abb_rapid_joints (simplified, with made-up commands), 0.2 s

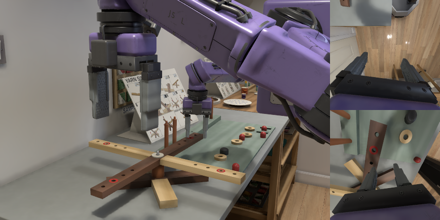R joints 47 47 112 123 -82 -117 -2, 383 -134 125, 1 0 -100, -94 -34 -1, 48. L joints 116 120 92 127 25 159 -164, 260 501 354, 0 0 -100, -98 21 0, 94. Torso joints 825. Base. Camera -23 935 490, 43 -87 -24, -90 -44 0
T_ROB_R: MoveAbsJ [46.8,46.6,111.5,122.5,-81.7,-116.6,-2.0], v10, fine, tool0;
T_ROB_R: g_MoveTo 47.6;
T_ROB_L: MoveAbsJ [115.6,120.3,91.8,127.3,24.6,159.0,-164.0], v10, fine, tool0;
T_ROB_L: g_MoveTo 94.0;
Set_torso [825.2];
Set_base [0.0,0.0,0.0];

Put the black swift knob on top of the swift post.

T_ROB_R: MoveAbsJ [38.7,63.2,116.2,130.1,-85.9,-106.4,-16.4], v400, fine, tool0;
Set_base [0.0,-0.1,0.0];
